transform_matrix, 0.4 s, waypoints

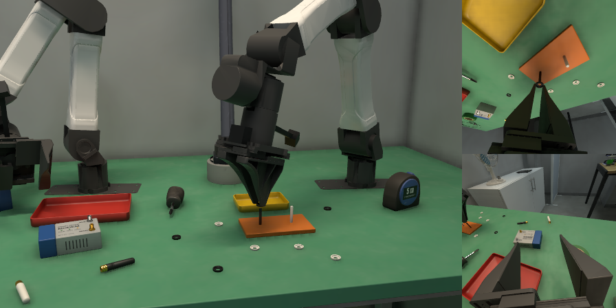R 281 -355 119, 83 47 -31, 52 -85 9, 75. L 300 41 56, 20 -21 -96, 72 69 0, 14. Camera 1009 -45 310, -97 5 -24, 5 100 0
right matrix: 0.218 0.519 0.826 0.281 0.235 -0.850 0.472 -0.355 0.947 0.091 -0.307 0.119; gripper: 0.075
left matrix: -0.665 0.720 0.200 0.300 0.689 0.694 -0.207 0.041 -0.288 0.001 -0.958 0.056; gripper: 0.014

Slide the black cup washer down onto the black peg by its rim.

left matrix: -0.667 0.718 0.200 0.300 0.687 0.696 -0.206 0.041 -0.287 0.000 -0.958 0.052; gripper: 0.004
